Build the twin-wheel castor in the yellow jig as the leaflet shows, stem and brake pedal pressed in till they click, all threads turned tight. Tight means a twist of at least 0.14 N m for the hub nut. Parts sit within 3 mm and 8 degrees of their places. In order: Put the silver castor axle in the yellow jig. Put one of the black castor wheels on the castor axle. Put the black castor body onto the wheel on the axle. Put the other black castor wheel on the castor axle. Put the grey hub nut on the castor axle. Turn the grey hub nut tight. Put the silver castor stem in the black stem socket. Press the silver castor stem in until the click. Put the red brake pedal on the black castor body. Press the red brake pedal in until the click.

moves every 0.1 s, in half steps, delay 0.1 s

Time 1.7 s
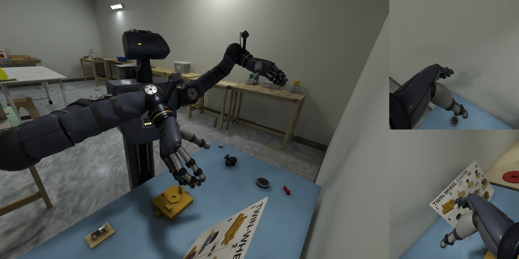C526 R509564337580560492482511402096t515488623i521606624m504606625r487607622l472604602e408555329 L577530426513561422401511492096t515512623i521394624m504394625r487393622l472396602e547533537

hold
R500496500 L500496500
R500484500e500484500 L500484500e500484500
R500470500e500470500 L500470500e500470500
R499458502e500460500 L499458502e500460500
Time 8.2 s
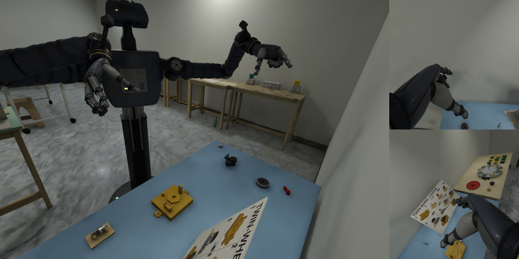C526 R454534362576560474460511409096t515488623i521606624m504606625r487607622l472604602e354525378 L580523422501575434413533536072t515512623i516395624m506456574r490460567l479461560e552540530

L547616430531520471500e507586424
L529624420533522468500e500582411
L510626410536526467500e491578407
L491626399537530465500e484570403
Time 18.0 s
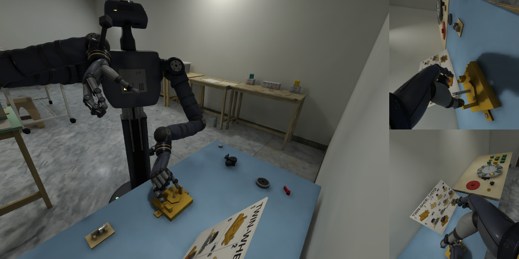C526 R454534361576560474460512409096t515488623i521606624m504606625r487607622l472604602e354525378 L485621367560568458554505584043t515489627i515404626m506456574r490460566l479461559e510601476

L514470517t501545486
L532458522501492498500t499546486
L563464527504484497500t495535488
R503498504 L572474523503478499500t498486504
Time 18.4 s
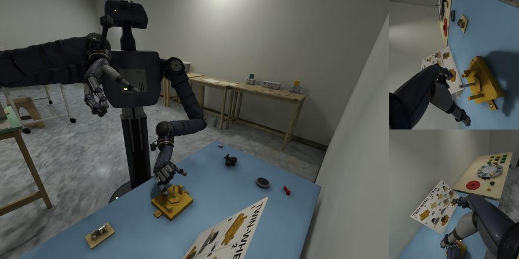C526 R455534362576560474460511409096t515488623i521606624m504606625r487607622l472604602e355525378 L492613372563568462548504587079t517524618i515404626m506456574r490460566l479461559e513599476

L584490521501474498500t498480506
R494502494 L589502521501474498500t499479506
R496500498 L593506525503472499500t499490503e526490523
L597506530503470499500
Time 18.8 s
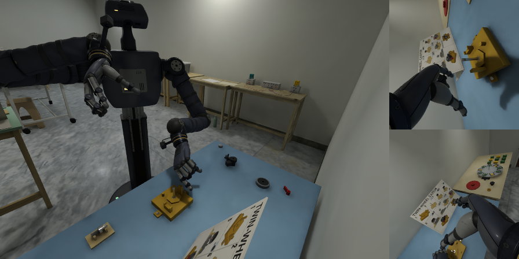C526 R454534361576560474460511409096t515488623i521606624m504606625r487607622l472604602e354525378 L511613377569568476530503595060t515505624i515404626m506456574r490460566l479461559e519598481

L600508529501472498500
R502500501 L598512528501472498500t500500499
L597510527501472498500t500499499
L595512526501472498500
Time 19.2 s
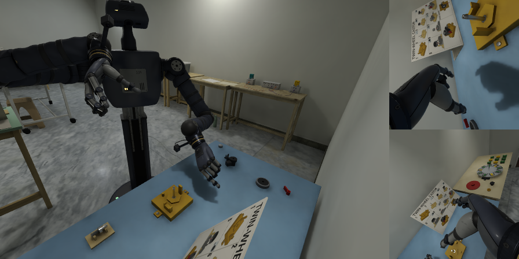C526 R454534362576560474460511409096t515488623i521606624m504606625r487607622l472604602e354525378 L534615383573568492509502600058t515503624i515404626m506456574r490460566l479461559e523596486

L597514527501472498500
L597514527502472496500
L597514527501472498500
L595516526501472498500e516486500
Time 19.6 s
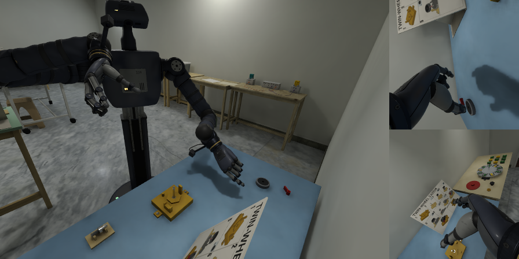C526 R454534362576560474460511409096t515488623i521606624m504606625r487607622l472604602e354525378 L555618390574567509487501599057t515502624i515404626m506456574r490460566l479461559e526594488

L595518526501472498500
L593520525501474498500
L588522523501476498500
R500500500 L569524519501480498500
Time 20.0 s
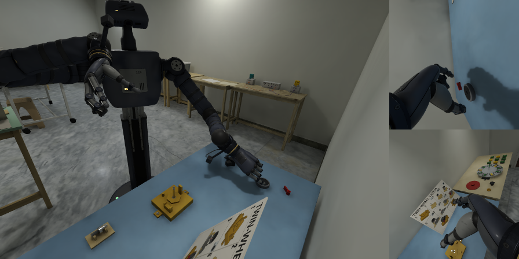C526 R454534362576560474460511409096t515488623i521606624m504606625r487607622l472604602e354525378 L576623396571566525467500594057t515502624i515404626m506456574r490460566l479461559e528592486

L543524512500484500500
L522518505500492500500
hold
L499502502
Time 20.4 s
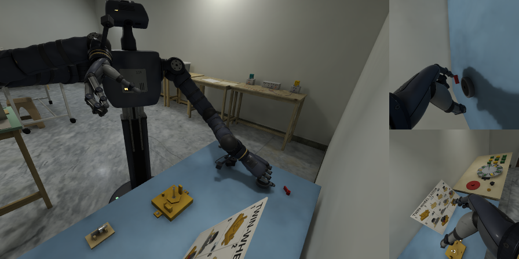C526 R454534361576560474460511409096t515488623i521606624m504606625r487607622l472604602e354525378 L582626397569566530460500592057t515502624i515404626m506456574r490460566l479461559e528591484

hold
hold
L500514500t500495500i500504500
L499526502
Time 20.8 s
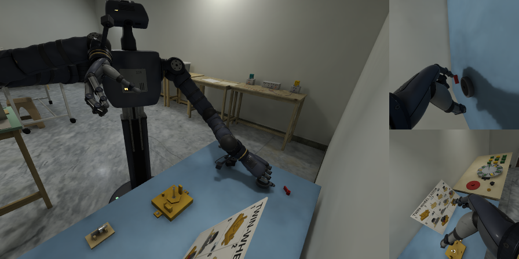C526 R454534362576560474460511409096t515488623i521606624m504606625r487607622l472604602e354525378 L582628398569566530460500592055t515501624i515405626m506456574r490460566l479461559e527592484

L499530502t500495500
L499526502t500495500i500503500
L500520500t500495500i500503500
L500512500t500495500i500503500
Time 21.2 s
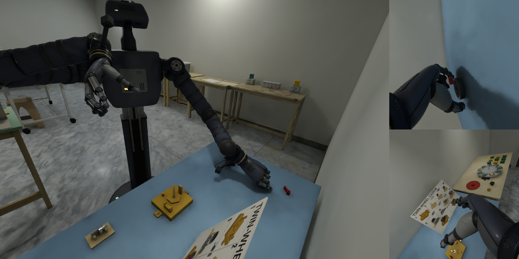C526 R454534362576560474460511409096t515488623i521606624m504606625r487607622l472604602e354525378 L582634398569566530460500592046t515494624i515410626m506456574r490460566l479461559e526593484

Lt500496500i500503500
Lt500496500i500503500
Lt500496500i500503500
L500500500t500496500i500503500
Lt500497500i500503500
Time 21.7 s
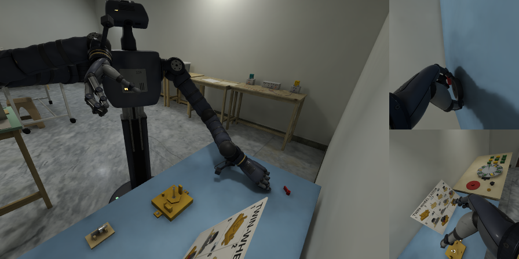C526 R454534362576560474460511409096t515488623i521606624m504606625r487607622l472604602e354525378 L582634398569566530460500592037t515488624i515415626m506456574r490460566l479461559e526593484

Lt500497500i500503500
Lt501502500i500504500
Lt501498500i500503500
Lt501490499i501508499m500500497r500499498l500500499
Lt501482498i501514499r500500497l501500497
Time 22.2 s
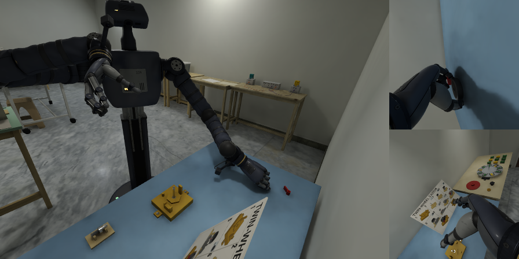C526 R454534362576560474460511409096t515488623i521606624m504606625r487607622l472604602e354525378 L582634398569566530460500592035t515487624i515418626m506456574r490460565l478461559e526593484

Lt501482498i501515499m500500497r500500497
Lt501481497i501518498m500500497r500500497l501499497
Lt500482497m500500497r500500497
Lm500500497r500500497l500500498
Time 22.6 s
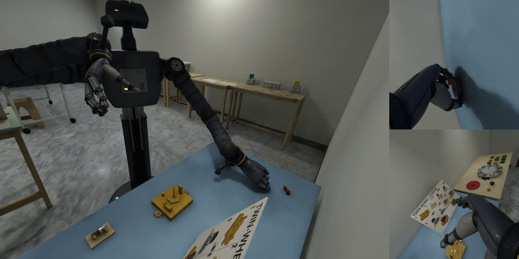C526 R454534362576560474460511409096t515488623i521606624m504606625r487607622l472604602e354525378 L582634398569566530460500592033t515485624i515417626m506456569r490460561l479460555e526593484

Lm500500497r500500497l500500498
L498496499
L494484499t501483497m500500497r500499498l500499498
L486470497
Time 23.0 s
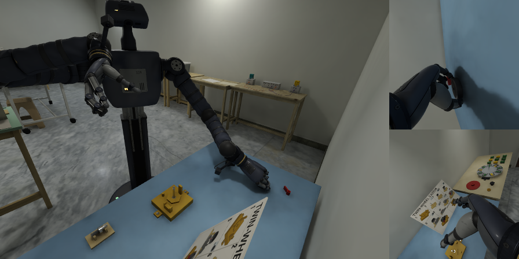C526 R454534362576560474460511409096t515488623i521606624m504606625r487607622l472604602e354525378 L582633398569566530460500592033t515485624i515417626m506456566r490460558l479460553e526593484

L460464490500504500500m500500497r500499498l500499498
L434466480500508500500
L414470474500510500500
L408472473501510498500m500499499r499498499e483510486
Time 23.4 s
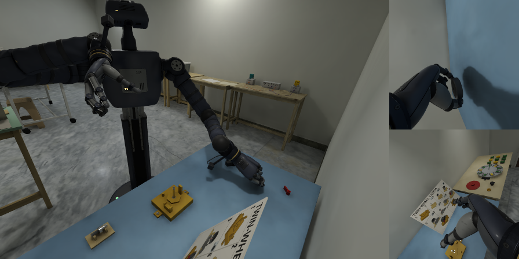C526 R454534362576560474460511409096t515488623i521606624m504606625r487607622l472604602e354525378 L569625394570566526465500594033t515485624i515417626m507456563r490459556l478459551e524595484

L404474471500508500500e481508481
L406474472500508500500
L404476471502510501500
L404478471502510501500
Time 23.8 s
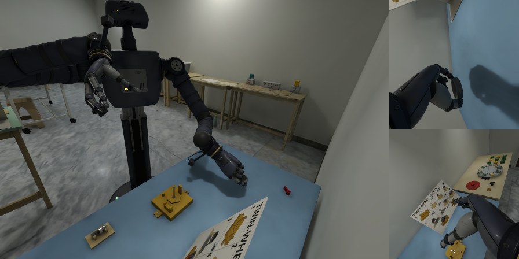C526 R454534362576560474460511409096t515488623i521606624m504606625r487607622l472604602e354525378 L547620388572566521472500596034t515485624i515417626m506455562r490457556l478459551e518597479

L403478473500510500500
L406478472500510500500
L404480471500510500500
L404482471500508500500
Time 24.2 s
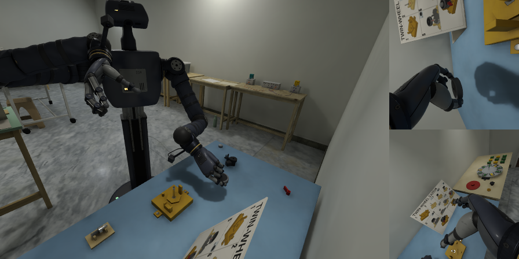C526 R454534362576560474460511409096t515488623i521606624m504606625r487607622l472604602e354525378 L526615381574566515480500598034t515485624i515417626m506455562r490457556l478459551e510599472

L403484473499508502500e460500460
L403484473501510503500
L404486471502510501500
L404488471500510500500
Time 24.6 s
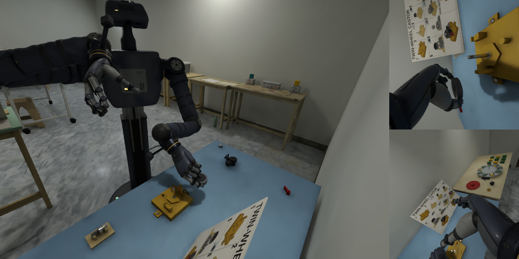C526 R454534362576560474460511409096t515488623i521606624m504606625r487607622l472604602e354525378 L505612375574566510487500599034t515485624i515417626m506455562r490457556l478459551e500599463

L411492475500510500500
L424498477500508500500
L447508485499506502500
L471516491499504502500
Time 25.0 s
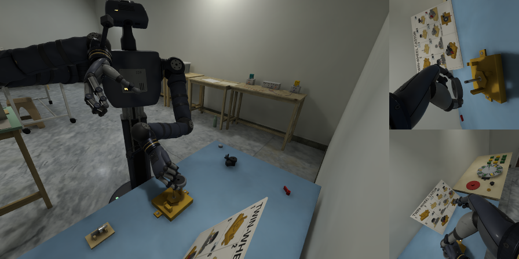C526 R454534361576560474460511409096t515488623i521606624m504606625r487607622l472604602e354525378 L488612370574567505493500600034t515485624i515417626m506455562r490457556l478459551e490598458

L488512496
hold
L502500501
hold
hold
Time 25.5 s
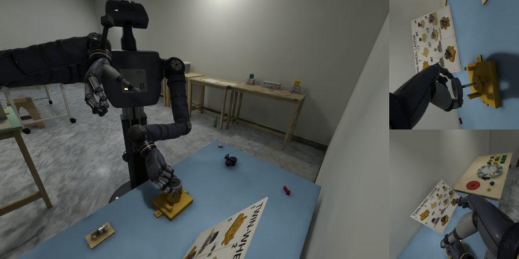C526 R454534362576560474460511409096t515488623i521606624m504606625r487607622l472604602e354525378 L487613370574567505494500600034t515485624i515417626m506455562r490457556l478459551e489599458

hold
L499504502499500497500
L499508502
hold
L500504500
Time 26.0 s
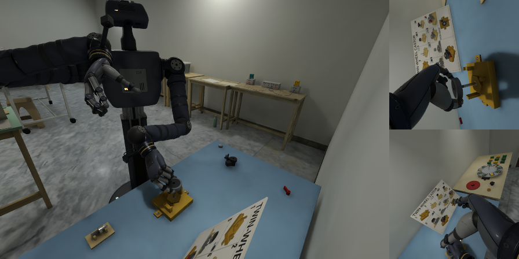C526 R454534362576560474460511409096t515488623i521606624m504606625r487607622l472604602e354525378 L487614370575566505494500600034t515485624i515417626m506455562r490457556l478459551e489599459

L500506500
L499506502
L499506502
L500506500
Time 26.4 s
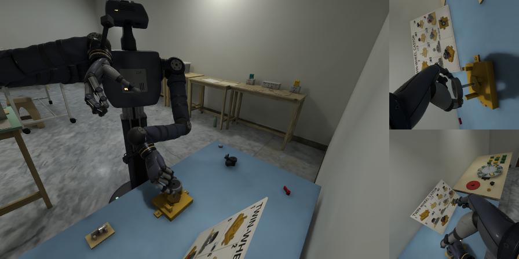C526 R454534362576560474460511409096t515488623i521606624m504606625r487607622l472604602e354525378 L486616370575566504494500600034t515485624i515417626m506455562r490457556l478459551e489599459

L502504501
hold
L500500500
hold
L500502500
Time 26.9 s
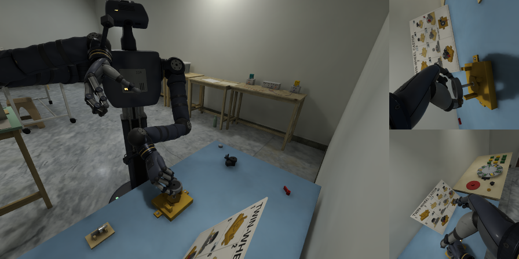C526 R454534362576560474460511409096t515488623i521606624m504606625r487607622l472604602e354525378 L487616370575566504494500600034t515485624i515417626m506455562r490457556l478459551e489599459

L500512500
L499522502
L499528502
L500530500
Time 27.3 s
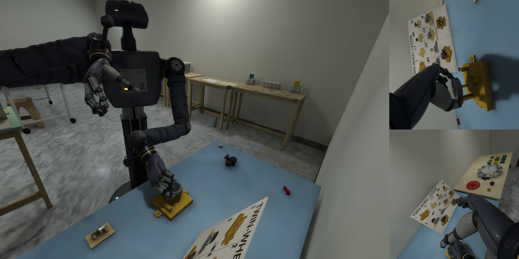C526 R454534362576560474460511409096t515488623i521606624m504606625r487607622l472604602e354525378 L486621370575566505494500600034t515485624i515417626m506455562r490457556l478459551e489600460

L500530500
L500526500e504502505
L500520500
L500514500
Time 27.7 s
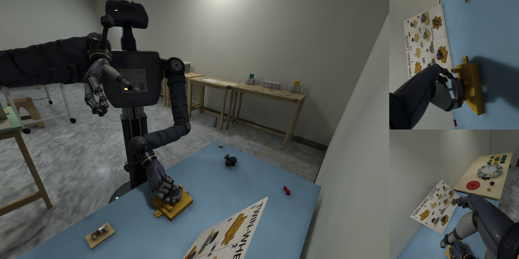C526 R454534362576560474460511409096t515488623i521606624m504606625r487607622l472604602e354525378 L487626370575566505494500600034t515485624i515417626m506455562r490457556l478459551e489601461

L499508502
L500504500
L500502500
hold
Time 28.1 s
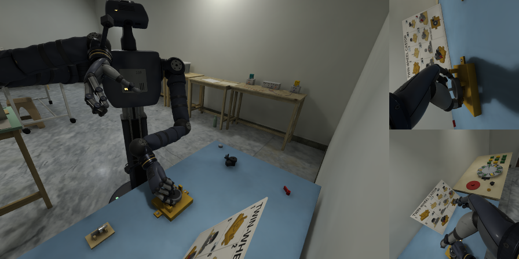C526 R454534362576560474460511409096t515488623i521606624m504606625r487607622l472604602e354525378 L487628370575566504494500600034t515485624i515417626m506455562r490457556l478459551e489601461

hold
Lt500491499i501509499
Lt501500500i500501500
Lt500501500i500499500
Lt500503500i500498500
Lt500503500i500497500
Lt500510500i500492500m500501503r500501502l500501501
Lt500511500i500491500m500501507r501503503l501503503
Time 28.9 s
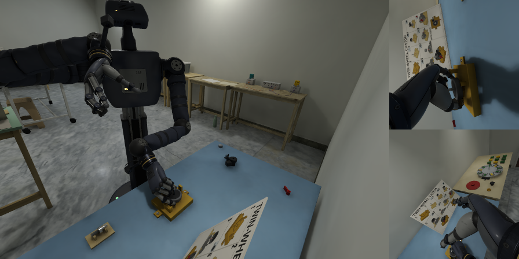C526 R454534362576560474460511409096t515488623i521606624m504606625r487607622l472604602e354525378 L487628370575566504494500600042t515491624i515412626m506456563r490457556l478459551e489601461

Li500496500m500501508r500502506l501502505
Lm500500506r500501504
Lm500500505
Lr500500502l500500502
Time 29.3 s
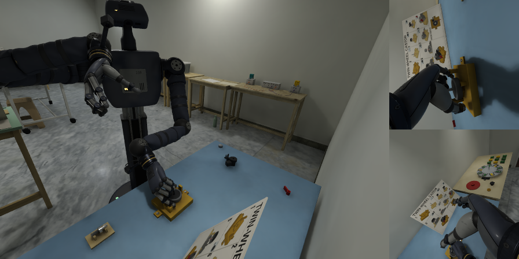C526 R454534362576560474460511409096t515488623i521606624m504606625r487607622l472604602e354525378 L487628370575566504494500600052t515499624i515408626m506457572r490460562l479461556e489601461

hold
L500488500r500500502l500500502
L500468500r500500502
L510456510499502502500r500500502l501500502
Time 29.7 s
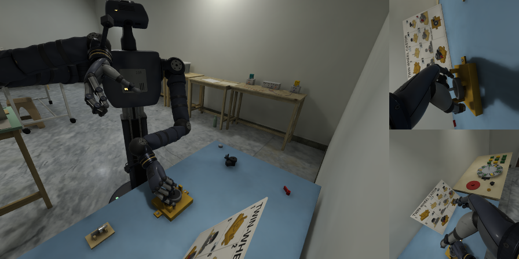C526 R454534362576560474460511409096t515488623i521606624m504606625r487607622l472604602e354525378 L487625370575566504494500600052t515499624i515408626m506457574r490460564l478461558e489601461

L529454530500502504500r500500502
L551464548501504507500l500500501
L564478562500506509500
L572488569501506510500e571508570
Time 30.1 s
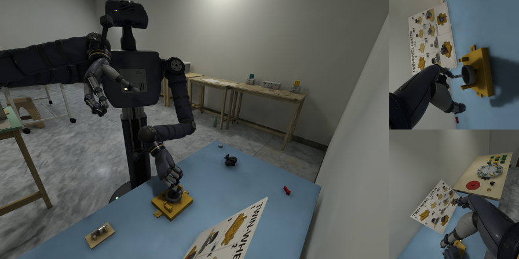C526 R454534361576560474460511409096t515488623i521606624m504606625r487607622l472604602e354525378 L496617379572570501497501600052t515499624i515408626m506457574r490460566l479461560e499603470

L572492569501504510500e569500574
L573494567501504510500
L572496569501506512500
L572498569501506512500
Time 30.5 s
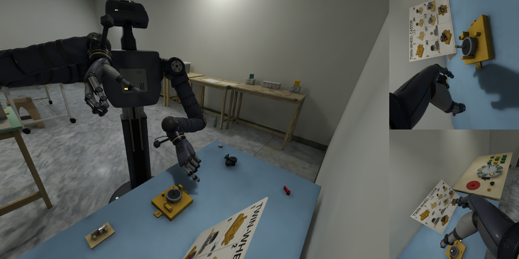C526 R454534361576560474460511409096t515488623i521606624m504606625r487607622l472604602e354525378 L512616394566575499502500600052t515499624i515408626m506457574r490460566l478461560e514602488

L574498569501506510500
L574500569501506510500
L572502569501506510500
L572502569501504510500
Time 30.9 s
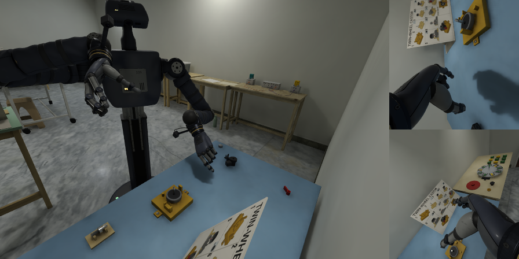C526 R454534362576560474460511409096t515488623i521606624m504606625r487607622l472604602e354525378 L529616409559580496507499600052t515499624i515408626m506457574r490460566l478461560e527595508

L572502569501504512500
L572504569501506512500
L574506569501506510500
L571510566501506510500e539402583
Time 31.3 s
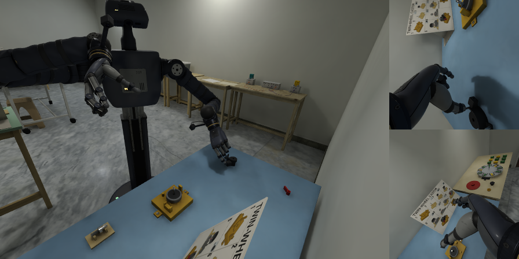C526 R454534362576560474460511409096t515488623i521606624m504606625r487607622l472604602e354525378 L545617424552585495511499599052t515499624i515408626m506457574r490460566l478461560e537579529

L564512562500506509500e534398568
L551514548500504509500
L533518531
L518516517501502503500
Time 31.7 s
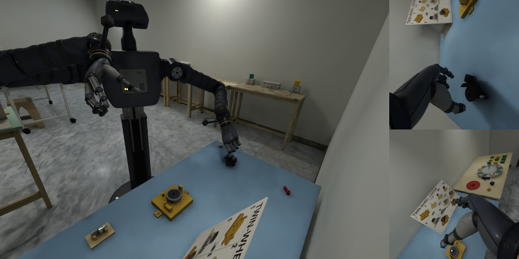C526 R454534362576560474460511409096t515488623i521606624m504606625r487607622l472604602e354525378 L556620435547588493515500599052t515499624i515408626m506457574r490460566l478461560e543562540

L506510506
hold
hold
hold
L500516500t500495500i500504500
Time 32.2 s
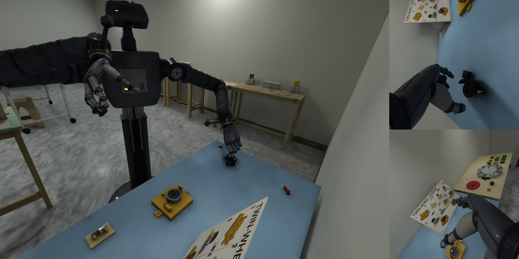C526 R454534362576560474460511409096t515488623i521606624m504606625r487607622l472604602e354525378 L557622435546588493516500599052t515499624i515408626m506457574r490460566l478461560e543561540

L500532500
L500536500t500495500i500504500
L500532500t500495500i500504500
L498524499t500495500i500504500
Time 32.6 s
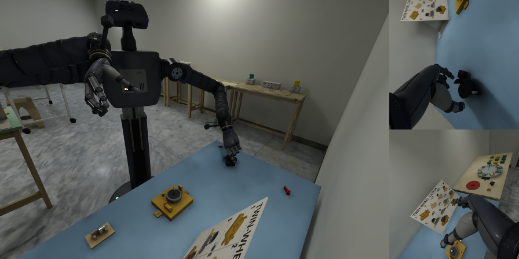C526 R454534362576560474460511409096t515488623i521606624m504606625r487607622l472604602e354525378 L557628435546588493516500599044t515494624i515412626m506457574r490460566l478461560e541567540

L500516500t500496500i500504500
L500508500t500496500i500504500
Lt500496500i500504500
Li500504500
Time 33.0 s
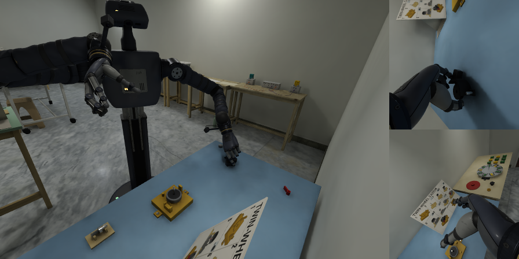C526 R454534362576560474460511409096t515488623i521606624m504606625r487607622l472604602e354525378 L557631435546588493515500599037t515489624i515417626m506457574r490460566l478461560e540568540

Lt500496500i500505500
Lt501484498i501516498m500500498r500500498l501499498
Lt502473495i502526494m500500497r500500497
Lt503471493i503528493m500500497r500500497l501500497
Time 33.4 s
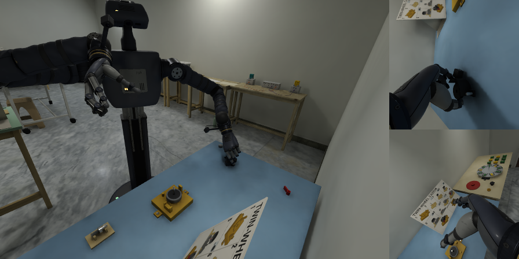C526 R454534362576560474460511409096t515488623i521606624m504606625r487607622l472604602e354525378 L557631435546588493515500599031t515485624i515422625m506456573r490460565l479461558e540568540

Lt503467492i504532492m500500497r500500497l500500497
L498496499m500500497r500500497
L495484497i504532491m500500497r500500497l500500498
L490470490500496500500m500500497r500500497l501499498
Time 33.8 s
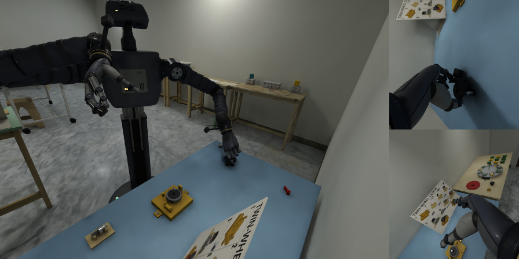C526 R454534362576560474460511409096t515488623i521606624m504606625r487607622l472604602e354525378 L556631435546588493516500599030t515484624i515423625m507456569r490460561l479460555e540568539

L471464470500492500500
L451464448500488500500m500500497r500499497l500499498
L438468437500486500500
L433472430500486500500
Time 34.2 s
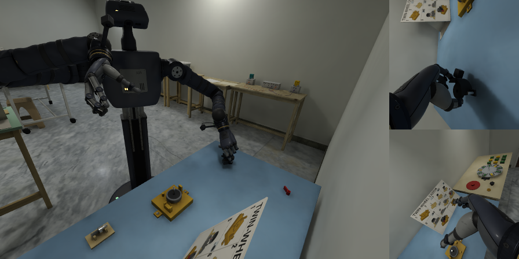C526 R454534362576560474460511409096t515488623i521606624m504606625r487607622l472604602e354525378 L549623427547588496509500600030t515484624i515423625m507456565r490459558l479459553e537579530

L430474428499486502500m500499498r499499499l500499499
L430474428499486502500
L429474430500486500500
L430476428502486501500r500498499
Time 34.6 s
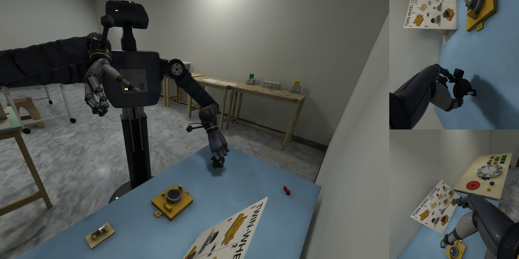C526 R454534362576560474460511409096t515488623i521606624m504606625r487607622l472604602e354525378 L533617412546589501498500600030t515484624i515423625m507455563r490458556l478458551e529594508

L430478428502484501500
L430480428500484500500
L430480428499486502500
L429480430499486502500
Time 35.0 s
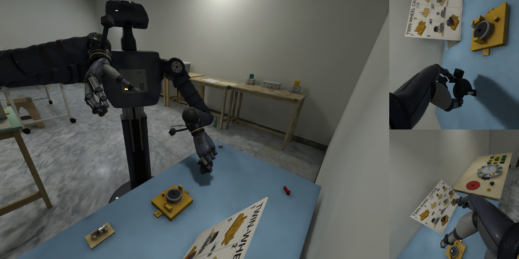C526 R454534361576560474460511409096t515488623i521606624m504606625r487607622l472604602e354525378 L517613396545589507486499599031t515484624i515423625m507455563r490457556l478458551e517600483

L429482430500486500500
L430484428500486500500
L430486428499486502500
L431490431499486502500
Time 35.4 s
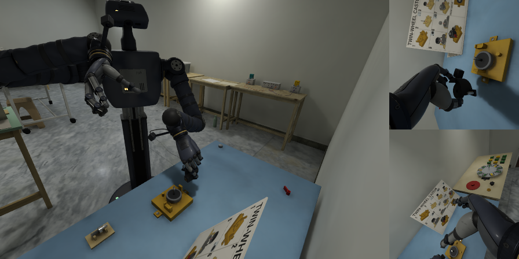C526 R454534362576560474460511409096t515488623i521606624m504606625r487607622l472604602e354525378 L501609381543589512475499597030t515484624i515423625m507455563r490457556l478458551e503597463

L437498436500486500500
L447508446500488500500
L470522468
L491530491
